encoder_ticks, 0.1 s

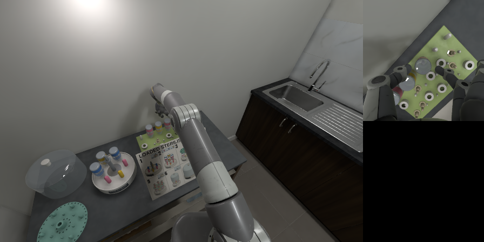R joints -21 67 3 45 -34 68 123, 824 250 156, 24 -11 -97, -40 -92 0, 59, tips 0 -42 176, 30 124 157, 0 40 178, -30 125 157. Torso joints 853. Base. Camera 22 155 905, 71 -1 -70, -2 -100 0
1813,2812,2080,2558,1657,2825,3450,59,0,-42,176,30,124,157,0,40,178,-30,125,157,853,0,0,2048

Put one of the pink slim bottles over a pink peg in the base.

1813,2822,2080,2557,1658,2814,3456,61,0,-44,176,30,124,157,0,42,178,-30,125,157,853,0,0,2048
